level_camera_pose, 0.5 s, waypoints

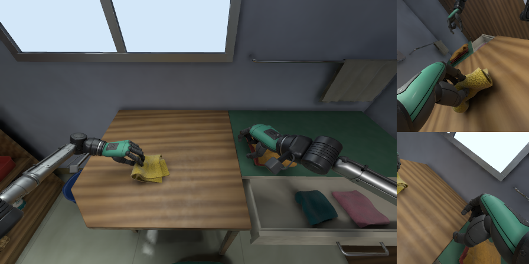R 155 406 342, -24 92 30, -38 -37 84, 28, tips 15 17 124, 15 77 126, 6 44 74, -10 40 66, -21 39 60. L -248 549 374, 51 86 2, -86 52 -3, 3, tips 19 -44 122, 25 -62 127, 3 -60 125, -12 -54 122, -28 -55 109. Base. Head 0 41. Camera 1375, 0 70 71, 100 0 0
R539602335476592530462463584028t500500500i500500500m500500500r500500500l500500500 L438637344551586502414552497003t500500500i500500500m500500500r500500500l500500500 B500500500 E500500

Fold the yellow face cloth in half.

Rl501500499 L436639343553585502415553497000t501473485i495523490m501511495r499500500
